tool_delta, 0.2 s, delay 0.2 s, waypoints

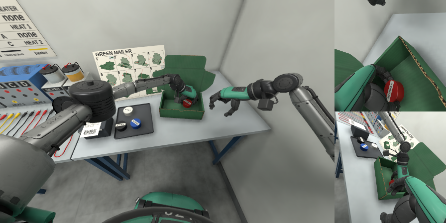R 224 365 330, -8 100 6, -76 -10 64, 50, tips 15 15 124, 24 80 125, 6 79 125, -10 40 67, -22 39 59. L 118 481 501, -2 96 26, -100 -1 -5, 49, tips 15 -15 124, 24 -78 125, 7 -79 125, -10 -42 56, -22 -42 51. Base. Head 8 42. Camera 509, -1 75 66, 100 2 0

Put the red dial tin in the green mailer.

R500500500500500500501t500500500i500500500m500500499r500500500l501500499 L493500477500500500506t500503500i500496500m500496500r501501500l500500500 B500500500 E499499
